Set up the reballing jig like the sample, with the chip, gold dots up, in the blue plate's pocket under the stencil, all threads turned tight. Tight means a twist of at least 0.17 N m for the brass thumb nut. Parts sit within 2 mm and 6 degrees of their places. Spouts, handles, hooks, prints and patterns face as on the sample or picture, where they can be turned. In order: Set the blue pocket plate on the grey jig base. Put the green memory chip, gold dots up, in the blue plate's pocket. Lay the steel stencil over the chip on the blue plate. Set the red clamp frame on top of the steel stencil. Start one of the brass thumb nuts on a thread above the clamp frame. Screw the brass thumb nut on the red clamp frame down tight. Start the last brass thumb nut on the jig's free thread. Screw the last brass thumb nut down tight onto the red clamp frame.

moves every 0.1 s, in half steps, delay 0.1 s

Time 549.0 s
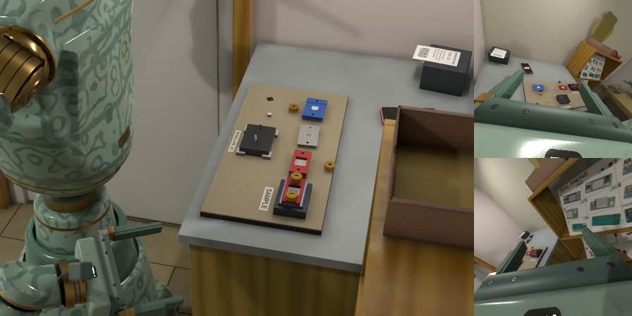C538 R477703445593509536531537412110e368714465 L496685679576518437440482422110e400713684

hold
R500494500 L500494500
R498482499e498484499 L497484501e495482503
R497466501e496468499 L497468501e492464506
R497454501e497456497 L497454501e491452508
R498446499e495452494 L498446499e495450511
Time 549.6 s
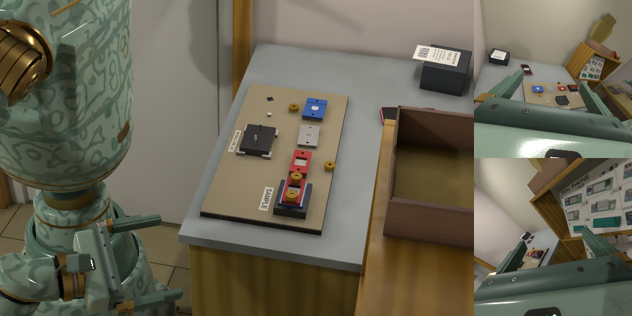C538 R476697445593509536531537412110e367708465 L496679679576518438440482422110e399707685

R500446500e495450494 L500446500e495452511
R500450500e497452495 L500450500e495454509
R500456500e497456497 L500456500e496456507
R500460500e499458497 L500458500e496458505
R500460500e499456497 L500458500e496458505
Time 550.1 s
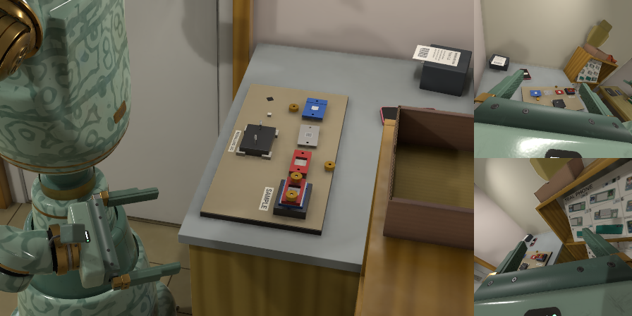C538 R476684445593509537531537413110e366696463 L496666679576518437440482422110e398695688

R502458501e499454497 L502458501e496456505
R500456500e497454497 L502458501e496454505
R500458500e499454497 L500458500e494456505
R500468500e498458499 L500466500e494458500
R500482500e499470502 L501482498e494470498
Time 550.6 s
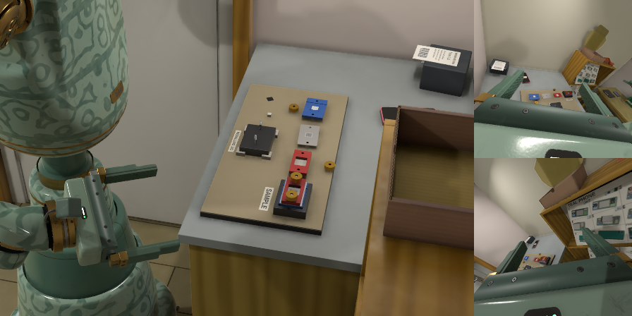C538 R477674445593509537531537412110e366684463 L496655679576518437440482422110e397683689

Re500486500
hold
hold
hold
R500498500
L499498502 B500497496
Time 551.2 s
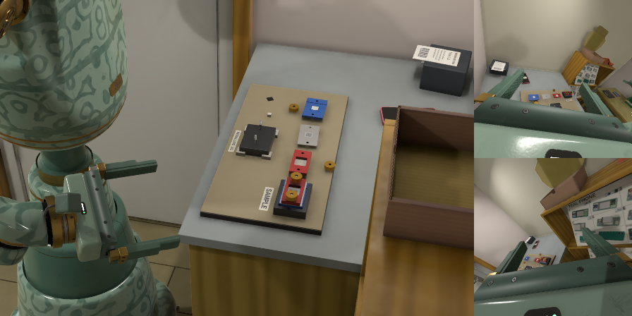C538 R477673445593509537531537412110e366683463 L496655679576518437440482422110e396682689

B501487487
B503475474
B504465463
B504461459
B503463462
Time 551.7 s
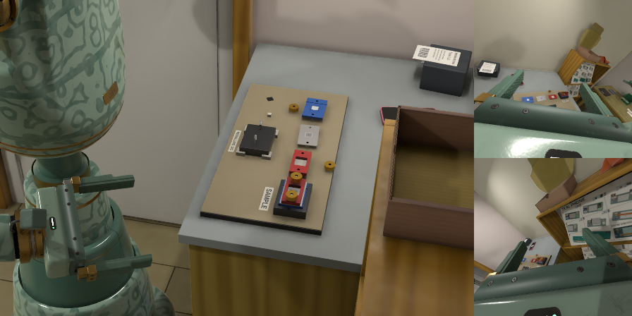C538 R464673428595509529523537410110e353683454 L502655660570518431434482427110e405682676

B502473472
B501486485
hold
hold
hold
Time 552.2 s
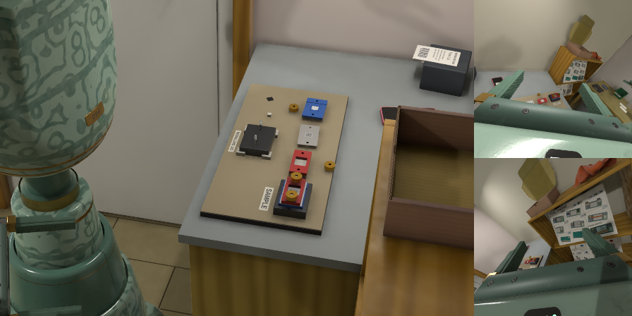C538 R451673415597509522517537409110e345683450 L506655644566519427429482432110e409682669

hold
hold
hold
hold
hold
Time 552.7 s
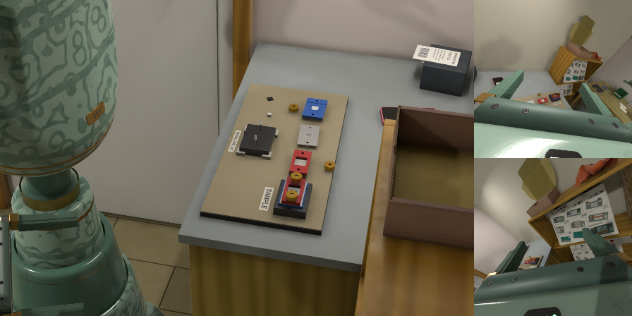C538 R452673416597509522517537409110e345683450 L506655644566518427429482432110e409682669

hold
hold
L503500499
L506500494498502499500
L512500487494504498500
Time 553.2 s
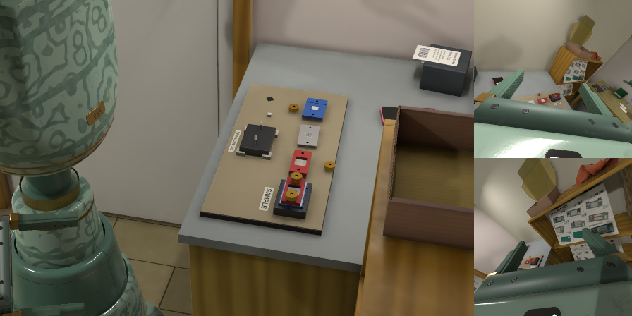C538 R452673416597509522517537409110e345683450 L506655644566518427429482432110e409682669

L522500477490508499500e519502506
L531500468485510500500e527502508
L538502459484512499500e535502509
L542502452482514499500e541504509
L547504443479514502500e549502511
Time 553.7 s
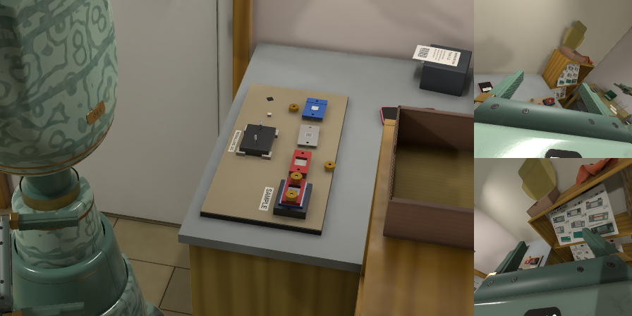C538 R452673416597509522517537409110e345683450 L513655636559509420423475441110e417683671

L551508436478514504500e555502511
L555512429477514507500e560500510
L557518423478514510500e564496509
L557524417479514514500e567492508
L556534415482512517500e569486509
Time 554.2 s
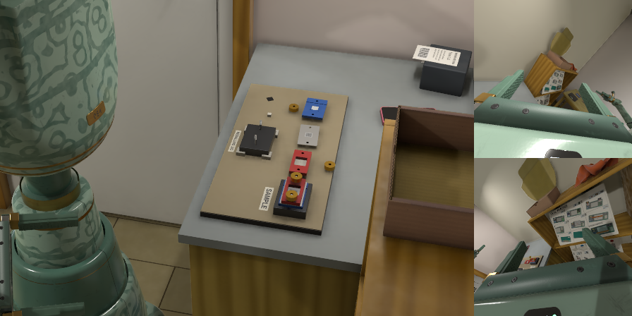C538 R452673416597509522517537409110e345683450 L529659616547495412419458460110e433682673

L554546414485508522500e567482508
L552560420490504526500e567476508
L548574425497500529500e565472507
L543588434505496531500e563466507
L537602447511492531500e557464505
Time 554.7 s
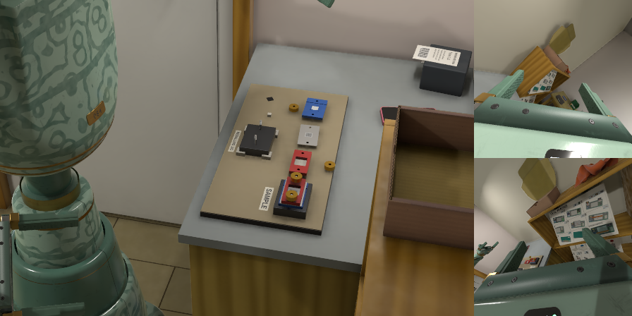C538 R452673416597509522517537409110e345683450 L542676595544499410429438465110e451676675

L533610462519486527500e553462504
L528616477528482519500e547462504
L521616494534480513500e543462503
L515614511539480510500e539460504
L510612530542478507500e532460504
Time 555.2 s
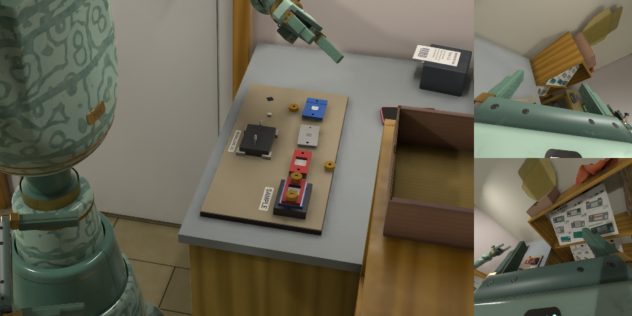C538 R452673416597509522517537409110e345683450 L548702590554524420445438444110e463668675

L506604550543478503500
L500596567545480503500
L496586580543480503500
L495572591542480500500
L492562594540482500500
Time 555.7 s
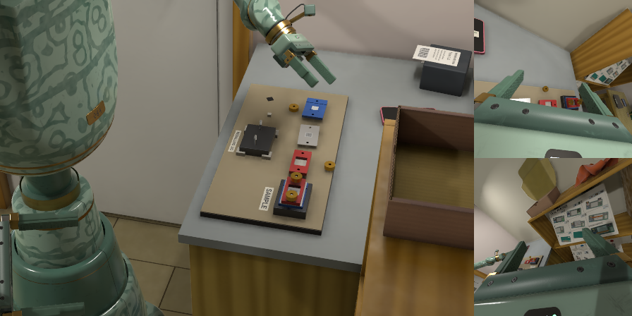C538 R452673416597509522517537409110e345683450 L549727606567551446460464416110e468658676

L491548591538484499500
L490540587534486500500
L490530579530488499500e505476504
L490522566525490499500e505476504
L492512552519492500500e503482503
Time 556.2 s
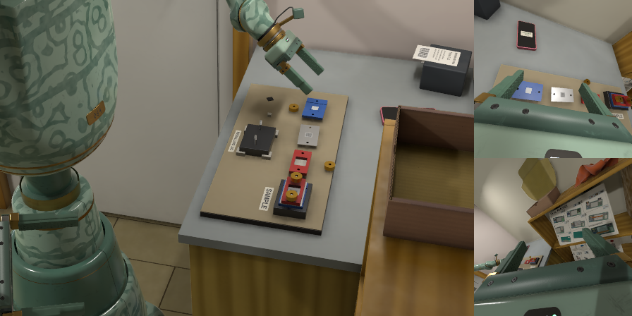C538 R452673416597509522517537409110e345683450 L547738629573563472471492405110e469652677

L493508537513496500500e502492501
L496504520508498500500
L498502508
hold
hold
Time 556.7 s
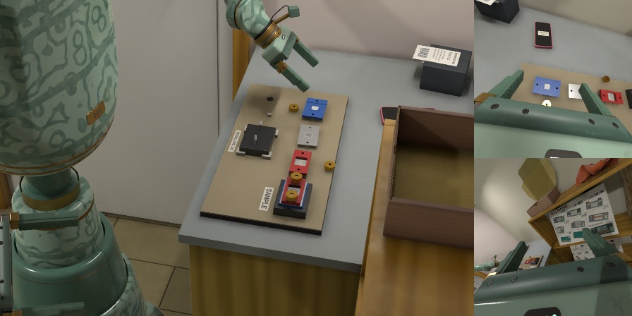C538 R452673416597509522517537409110e345683450 L546740635573565480474500403110e469651678

L500500500500500500491
L502506501
L504516499501500498490
L507534498
L509550499500498500500
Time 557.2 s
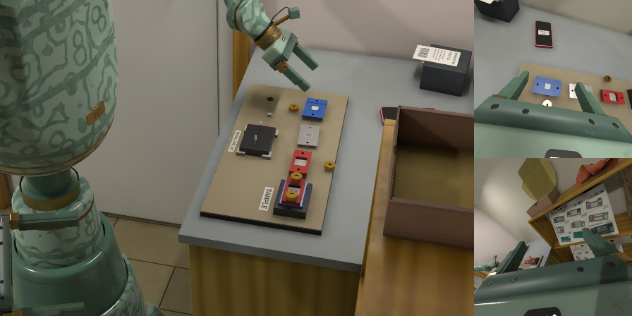C538 R452673416597509522517537409110e345683450 L547742635574564480474500404091e469654677

L511558499500498500500
L513556500
L508542500
L504526499
L500512500
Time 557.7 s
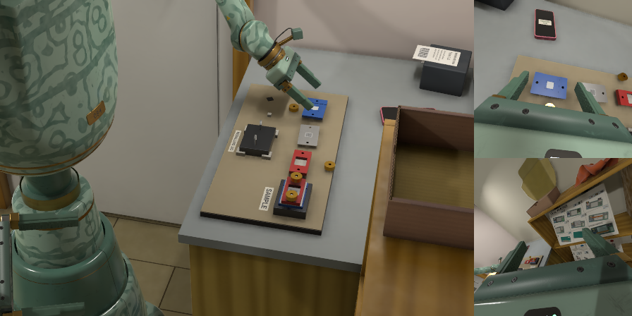C538 R452673416597509522517537409110e345683450 L549755635574564481474500403091e469666672

hold
hold
L500500500500498500500
hold
hold
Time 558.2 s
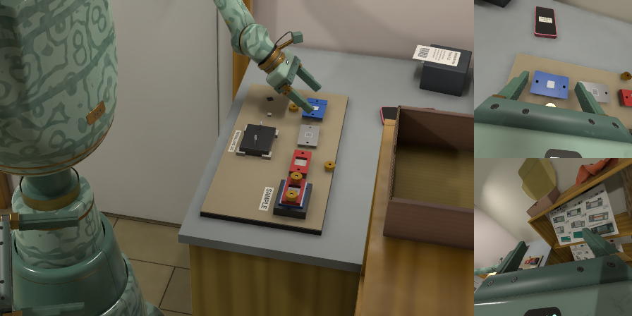C538 R452673416597509522517537409110e345683450 L549756635574564481475501403091e469667672

L505508497
L511520497
L509526497
L504524499502500501500
L500516500
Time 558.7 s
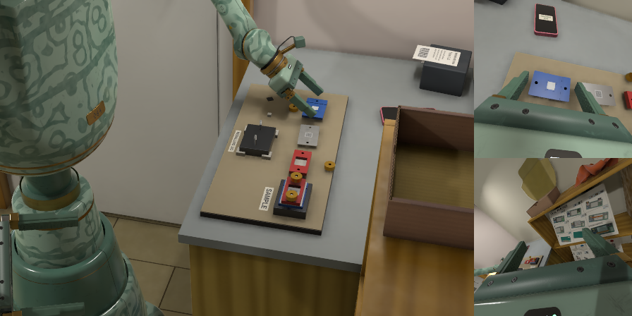C538 R452673416597509522517537409110e345683450 L551760634574564481475500403091e469672669

hold
hold
L499498502500500500497
hold
L500498500500500500497
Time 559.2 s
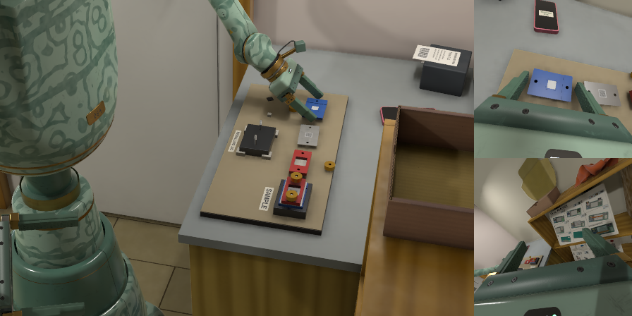C538 R452673416597509522517537409110e345683450 L551761635574565482475501403089e469672669

hold
L500500500500500500497
hold
L500500500500500500497
hold
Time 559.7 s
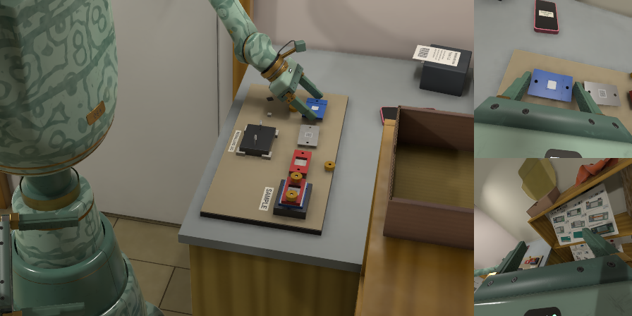C538 R452673416597509522517537409110e345683450 L551761635574565482475501403080e469672669

L500500500500500500497
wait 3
L500488500
L498474499
L494450494
L481436486
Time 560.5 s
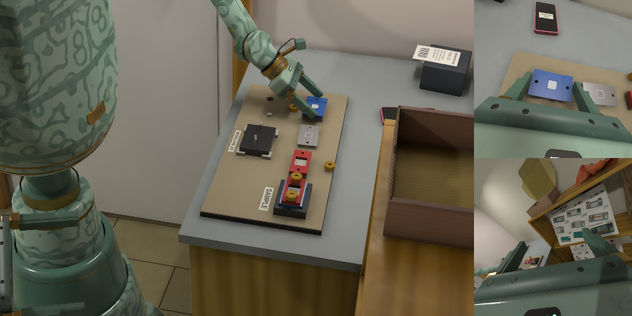C538 R452673416597509522517537409110e345683450 L551758635574565482475501403080e470668671

L457440470
L430458455
L415480444500498500500
L409494441
L409500441
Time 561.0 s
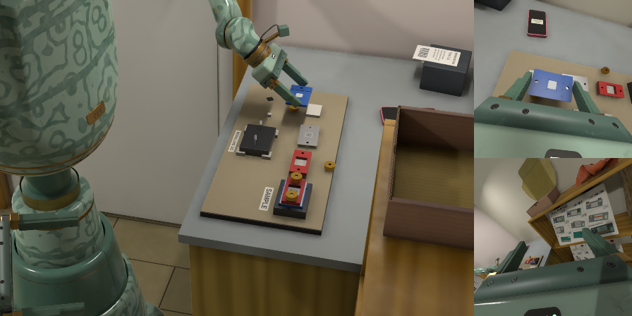C538 R452673416597509522517537409110e345683450 L536747624574565483476502403080e468660676

L409500443498498499500
L409500441
L409500441500498500500
L418500446
L431500453500498500500
